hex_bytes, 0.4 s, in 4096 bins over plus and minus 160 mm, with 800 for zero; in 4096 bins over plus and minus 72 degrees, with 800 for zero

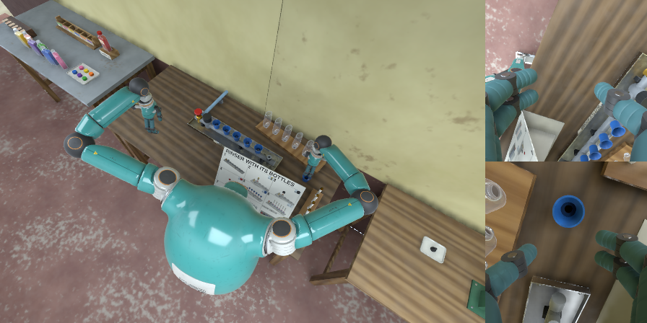R 373 1090 570, 0 100 1, -28 1 -96, 57, tips 0 -38 145, 12 36 146, -12 37 147. L -381 904 692, 0 100 0, 18 0 98, 56, tips 0 37 145, 12 -36 147, -12 -36 147. Base. Camera 1219, 2 88 48, 100 -3 0

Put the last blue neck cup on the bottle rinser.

8C9838A287FF8047D28A28008008008008008008008008008008008008008008008E0800800800800800800800800800800800800
